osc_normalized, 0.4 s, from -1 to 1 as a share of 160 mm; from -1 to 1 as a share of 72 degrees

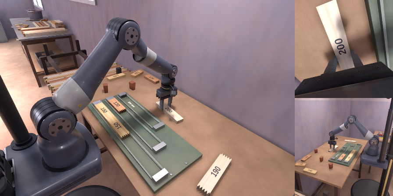R 610 42 24, 0 0 -100, -100 10 0, 44. Base. Camera 41 -514 590, 52 66 -54, 80 -60 2

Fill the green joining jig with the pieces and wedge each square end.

[-0.132, -0.067, 0.298, 0.000, 0.000, 0.000, 0.38, 0.000, 0.000, 0.000]
